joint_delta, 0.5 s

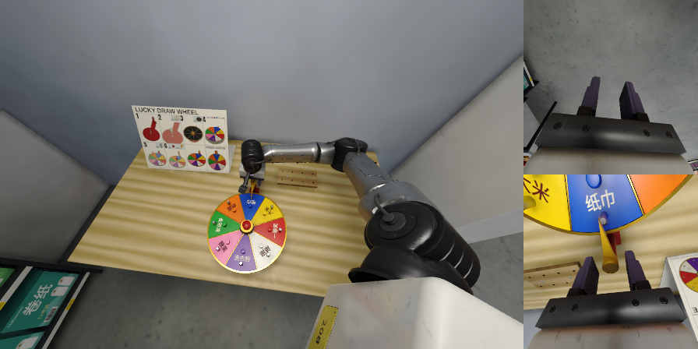R joints 30 57 -41 109 -119 93 102, 444 -357 108, 0 0 -100, 89 45 1, 44. L joints 80 74 -97 131 76 -79 -1, 360 330 187, 0 0 -100, -86 -51 0, 34. Torso joints 419. Base. Head -56 57. Camera 199 -58 736, 31 -46 -83, -83 -56 0

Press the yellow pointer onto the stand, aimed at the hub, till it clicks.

R516550535553560538512526 L500500500501500500501500
